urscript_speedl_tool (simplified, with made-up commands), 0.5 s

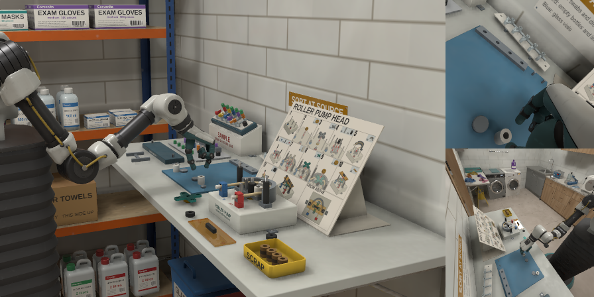R -70 485 1761, 0 100 0, 89 0 46, 16, tips 15 25 124, 16 68 125, 7 43 74, -10 40 66, -21 39 59. Base. Camera 554, 0 24 97, 100 0 0

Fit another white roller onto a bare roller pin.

speedl(in_tool([0.001, 0.003, 0.066, 0.00, 0.00, -0.25]), a=5)
rq_move(205)
set_thumb([0.000, -0.004, 0.000])
set_index([-0.002, 0.006, 0.000])
set_middle([0.000, 0.000, 0.000])
set_ring([0.000, 0.000, 0.000])
set_little([0.000, 0.000, 0.000])
set_base([0.000, 0.000, 0.000])
